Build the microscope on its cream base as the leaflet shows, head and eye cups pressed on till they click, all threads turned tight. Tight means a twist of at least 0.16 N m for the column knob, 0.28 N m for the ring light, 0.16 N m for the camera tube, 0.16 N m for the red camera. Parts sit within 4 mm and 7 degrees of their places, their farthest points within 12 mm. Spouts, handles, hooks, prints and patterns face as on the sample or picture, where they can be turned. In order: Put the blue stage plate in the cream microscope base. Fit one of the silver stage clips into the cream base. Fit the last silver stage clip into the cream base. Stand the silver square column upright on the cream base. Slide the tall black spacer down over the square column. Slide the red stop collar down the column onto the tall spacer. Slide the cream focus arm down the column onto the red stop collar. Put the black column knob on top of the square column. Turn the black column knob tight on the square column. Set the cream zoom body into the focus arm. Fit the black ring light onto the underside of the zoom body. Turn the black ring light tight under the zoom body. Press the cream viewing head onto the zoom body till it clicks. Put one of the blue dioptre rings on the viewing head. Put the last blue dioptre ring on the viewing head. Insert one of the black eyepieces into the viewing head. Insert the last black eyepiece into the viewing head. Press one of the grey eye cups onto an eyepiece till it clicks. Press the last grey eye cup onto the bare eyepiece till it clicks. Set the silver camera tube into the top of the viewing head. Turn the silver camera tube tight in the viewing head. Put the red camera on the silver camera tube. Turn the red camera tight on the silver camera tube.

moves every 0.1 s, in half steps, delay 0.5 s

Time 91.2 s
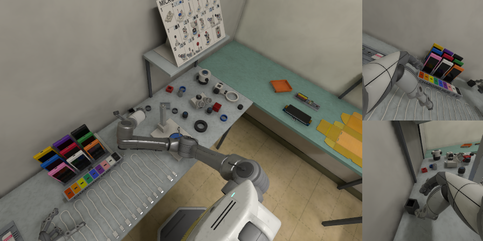C556 R442731409459571557580498560051t513517634i526584636m507584635r489543571e522728354 L399717268527550583595500469104t509510633i526388635m507387635r489456571e435686135

R499504506
R496512511
R490522520501502502500
R485530527
R484534528
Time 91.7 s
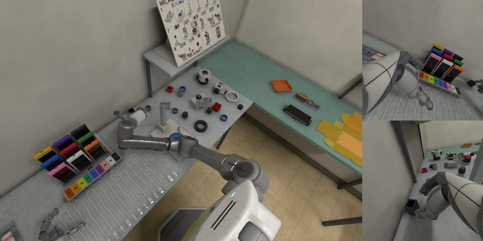C556 R442732410459571557580498560051t513517634i526584635m507584635r489543571e522728355 L399717268527550583595500469104t509510633i526388635m507387635r489456571e435686135

R484532528t500502500i500498500m500498500
R487526525t501506500i500494500m500495500
R489520519t501509500i500491500m500492500
R494514512t502511500i500490500m500490500
R499506506t502511500i500493500m500489500
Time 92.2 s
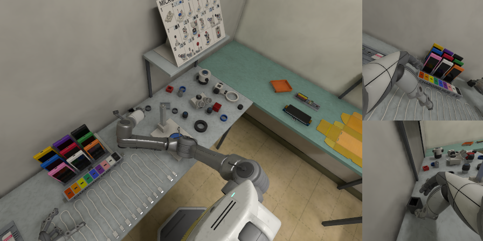C556 R439737414459571558580498560051t513517634i526584635m507584635r489543571e521728354 L399717268527550583595500469104t509510633i526388635m507387635r489456571e435686135

R501500502t500499500i500499500m500495500
Rt500505499i499496499m499498499
Rt501514496i498492498m499495497r500500497
Rt502522494i498490497m499493496
R503500500t502520495m500492497r500500497
